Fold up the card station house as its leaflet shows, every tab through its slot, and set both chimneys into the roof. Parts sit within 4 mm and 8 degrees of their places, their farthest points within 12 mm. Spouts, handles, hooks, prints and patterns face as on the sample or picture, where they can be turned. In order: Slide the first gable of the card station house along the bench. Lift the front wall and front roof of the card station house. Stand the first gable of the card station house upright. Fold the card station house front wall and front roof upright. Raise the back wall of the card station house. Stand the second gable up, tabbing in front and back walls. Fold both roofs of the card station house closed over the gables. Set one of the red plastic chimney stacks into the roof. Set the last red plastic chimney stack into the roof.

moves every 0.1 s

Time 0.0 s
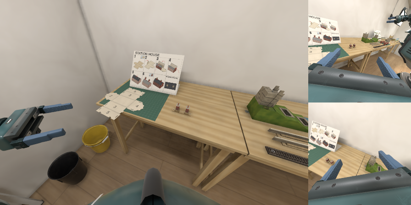C539 R604511297512529595590457501110e622536187 L433560302591508541541498409110e401607228 E500539

hold
R500502500 L500502500
R500508500e500508500 L500508500e500508500
R500515500e500516500 L500515500e499516500
R500521500e500521500 L500521500e500521500
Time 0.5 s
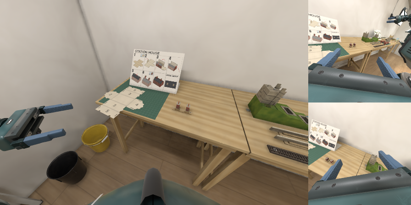C539 R604511297512529595590457501110e622535187 L433560302591508541541498409110e402606227 E500539

R500526500e499523498 L500526500e503522498
R500524500e499522498 L500524500e502522498
R500522500e499521499 L500522500e500521499
R500521500e500521500 L500520500e499521500
R500521500e500521500 L500521500e500521500
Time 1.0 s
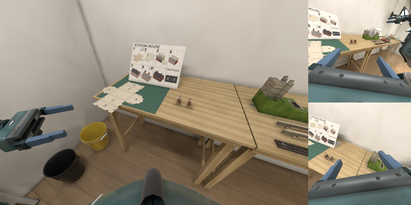C539 R604512297513529595590457501110e621535186 L433561302591508541541498409110e402607227 E500539

R500520500e500521500 L500521500e500521500
R500521500e500521500 L500521500e500521500
R500521500e500521500 L500521500e500521500
R500519500e501520501 L500518500e499520501
R500513500e503517504 L500513500e496518504
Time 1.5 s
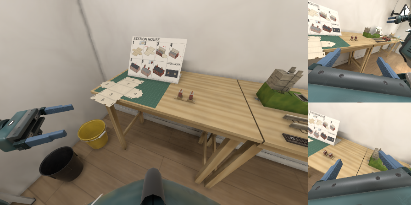C539 R604512297513529595590457501110e621535186 L432561302591507541541498409110e402607227 E500539

R500506500 L500506500
hold
hold
hold
hold
hold
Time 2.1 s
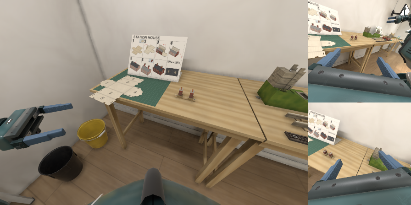C539 R604511297512529595590457501110e622536187 L432560302591508541541498409110e401607228 E500539

B501502499
B502505497
B503509494
B504512492
B506516489
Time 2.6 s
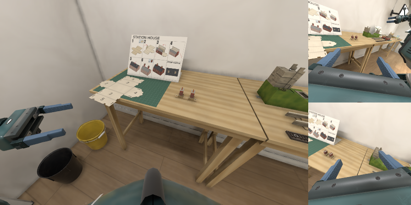C539 R604511297512529595590457501110e623536187 L432560302591508541541498409110e402607227 E500539

B507519487
B508523485
B509526483
B511528481
B512530479
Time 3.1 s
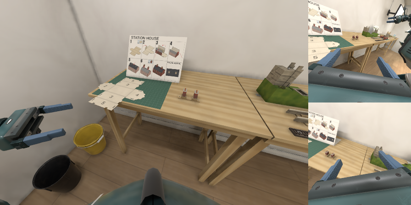C539 R604511297512529595590457501110e622536187 L433560302591508541541498409110e401607228 E500539

B512533478
B513535477
B514536476
B514537474
B514538474
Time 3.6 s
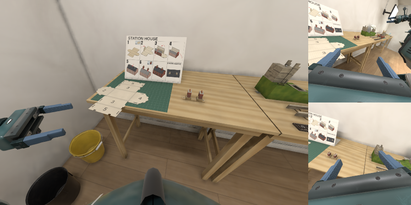C539 R604511297512529595590457501110e624536187 L432560302591508541541498409110e403607226 E500539

B514539474
B515539474
B515539474
B514538474
B514536475
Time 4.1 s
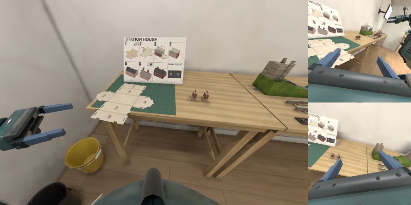C539 R604511297512529595590457501110e624536187 L433560302591508541541498409110e403607226 E500539

B513535476
B513534478
B512532479
B511529480
B510527482
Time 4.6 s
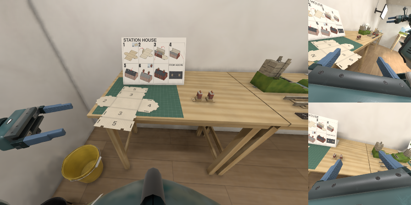C539 R604511297512529595590457501110e623536187 L433560302591508541541498409110e403607226 E500539

B509524484
B507521486
B506518488
B505514490
B504510493
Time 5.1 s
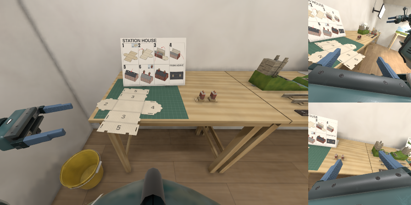C539 R604511297513529595590457501110e622536187 L433560302591508541541498409110e402607227 E500539

B503507495
hold
hold
hold
hold
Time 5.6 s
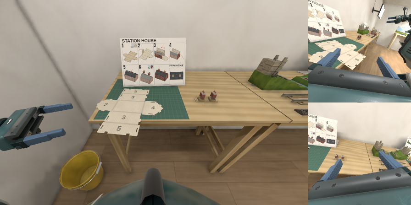C539 R604511297512529595590457501110e622536187 L432560302591508541541498409110e401607228 E500539

hold
E500502
E501507
E502511
hold
hold
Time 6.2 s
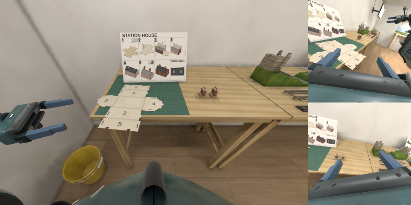C541 R604510297513529595590457501110e621535186 L433559303591508540540498408110e401607228 E500541

hold
hold
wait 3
R491501508498495495460 L500499501500500500491
R482502515496489490460 L501498503500501501500
R479503519494487488460 L501497508500502502500
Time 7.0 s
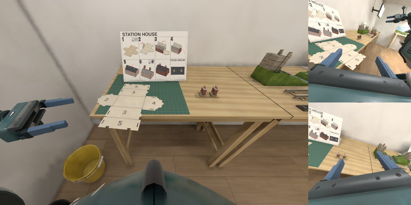C541 R600510301506532595585449511093e624533191 L433558304592509539539498408101e401606229 E500541

R479503518494487488460 L502496510499502503500
R478503517495487488460 L502495513499503505500
R478504516496487488460 L503493516500504506500
R478505516496486488460 L504493518500504506500
R477506515496485489460 L504494518499504506500
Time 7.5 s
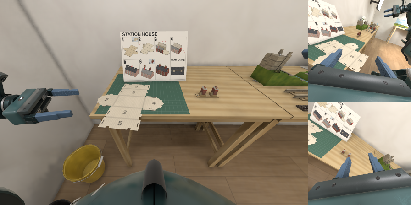C541 R589512309493540592568435533052e631530208 L435555311593517534534501406101e393600239 E500541

R476507513497485490467 L504494518499504506500
R476508513497485490500 L504494518499504506500
R476508512498485490500 L504495517499504506500
R475509511498484491500 L504497517499504506500
R475510509499484492500 L504498516500505506500
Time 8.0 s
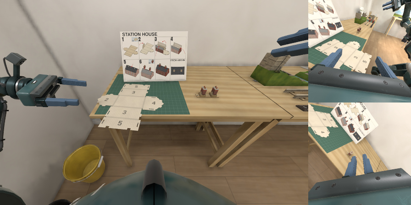C541 R574517317474548584540426555019e635536231 L437552321593529525525502403101e387590252 E500541

R474511509499484492500 L504498516500505506500
R474512507499483493500 L503500516499504506500
R474513506500483494500 L503502516499504506500
R474514504501483494500 L503502515500504506500
R473514503501482495500 L503504515500504506500
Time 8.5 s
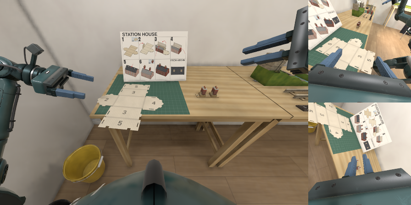C541 R560524320455552572511423563019e633544249 L439552330590539516516504401101e386582263 E500541

R472515502502482496500 L503506515499504506500
R473516501502482496500 L503507515499504506500
R473517499503482497500 L503509514500504506500
R473517498504482499500 L502511514500504506500
R473518497505483501500 L502512513499505506500
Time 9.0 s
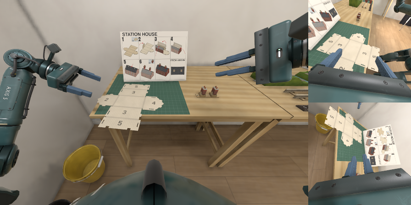C541 R545533320436551557487419558019e630551256 L440557337587549509508504400101e389577272 E500541

R473519496506483501500 L502512513499505506500e504489513
R474521494507483502500 L501514514500504506500e500487510
R475522493507483504500e498517495 L500515513500504506500
R476523493509485505500e498519492 L500517513499504506500
R477525493511487507500 L501517513499504506500e505491511
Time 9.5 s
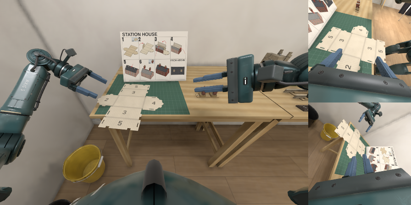C541 R532545317418539542478411539019e629561255 L441565345581559500499502400101e391572279 E500541

R479528492512489508500 L500518512500504506500e502489509
R481530492512491509500 L499518512500504507500e504490509
R485533493513494510500 L499518512500504506500
R489537494514497511500 L499517511499504505500
R494541494514501510500 L499515509499503505500
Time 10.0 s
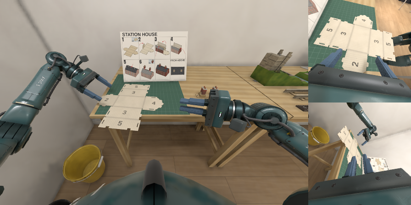C541 R524562313409516538490402517019e625578243 L440574350575566494491501400101e395568285 E500541

R498543495514505508500 L499512507500502504500
R501537497511506506500 L500508505500502503500e501494503
R502528498507505504500 L500505503e498493502
R501515499504503501500 L499502502
R500505499
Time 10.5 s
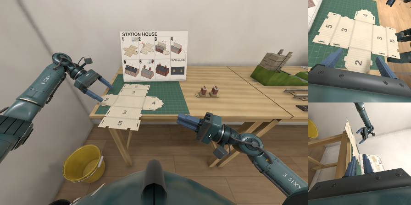C541 R524578312412500547500400500019e614594226 L440578353572569492488500401101e396565287 E500541

hold
hold
L505506498
L510511496
L512513496
L511513496
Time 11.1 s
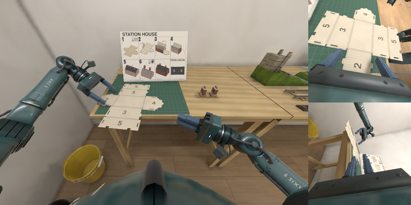C541 R524578312412500547500400500019e614594226 L443581352572569492489500401101e396568286 E500541

L508513498
L504512499
L502507500
hold
hold
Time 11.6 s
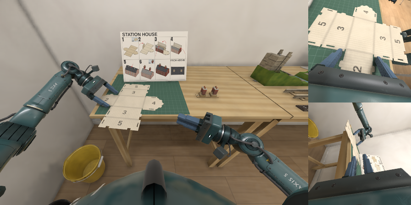C541 R524578312412500547500400500019e614594226 L446585352572569492489500401101e396570285 E500541

L501503499500500500483
hold
hold
hold
hold
hold
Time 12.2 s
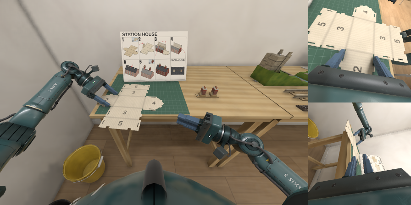C541 R524578312412500547500400500019e614594226 L446585351572569492489500401086e396570285 E500541

L504500500500500501497
L509498499500499501500
L517497497500498500500
R500500500 L523498494500498500500
L529499493500497500500
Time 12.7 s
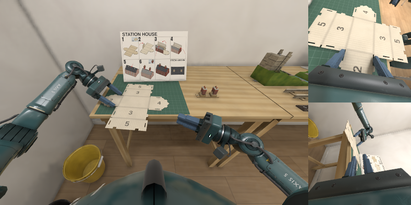C541 R524578312412500547500400500019e614594226 L454584349571570493491500400086e397571284 E500541

L533499493501497499500
L534500492500497499500
L533500492500496500500
L530500493500497500500
L526501494500498500500
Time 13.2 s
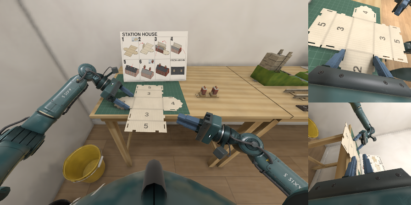C541 R524578312412500547500400500019e614594226 L470584346572570498497500400086e399575285 E500541

L519502496500498500500
L512501497500498500509
L505501498
hold
hold
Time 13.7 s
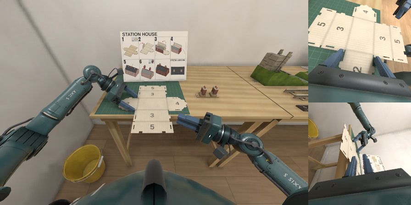C541 R524578312412500547500400500019e614594226 L475585345572570500500500400095e401576285 E500541

L499499500500500500515
L497493501
L492487502
L479484505
L467485509500500499500
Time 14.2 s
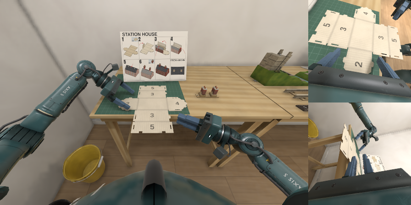C541 R524578312412500547500400500019e614594226 L469580346572570500500500400110e399574285 E500541

L460486515500500497500
L459489520500500495500
L458491523500500495500
L460492524500500495500
L468494520500500496500
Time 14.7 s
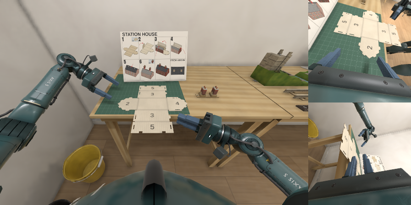C541 R524578312412500547500400500019e614594226 L448574357578563499499500400110e397568287 E500541

L478497514500500498500
L488499507
hold
hold
hold
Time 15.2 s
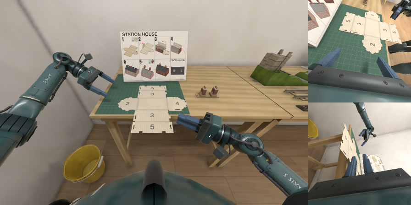C541 R524578312412500547500400500019e614594226 L443574359579562499499500400110e398565289 E500541

R500511500 L502504500500500499500
R500522500 L503507500
R499525501 L504509499500499499500
R497521503 L504509499500499498500
R492514505500499500500 L503509499
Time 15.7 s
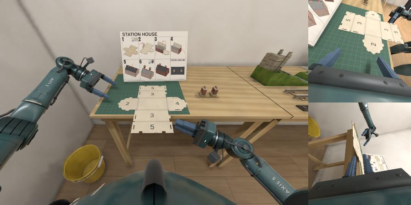C541 R523589312412500547500400500019e609599222 L445577359580560500500500400110e398567287 E500541

R487506507 L503509499500500499500
R484502509500500500500 L504509499500500499500
R483500510 L504508499500500498500
R482500510 L504509499500500498500
R483500509 L503508499
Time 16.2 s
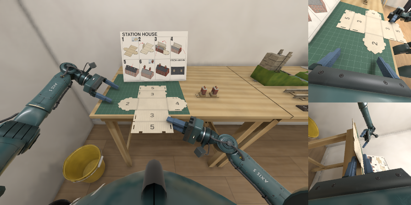C541 R513589317412500547500400500019e605603230 L447582359582558500500500400110e398570286 E500541

R489500505 L502505500
hold
R500500500
R501500500500500500480
hold
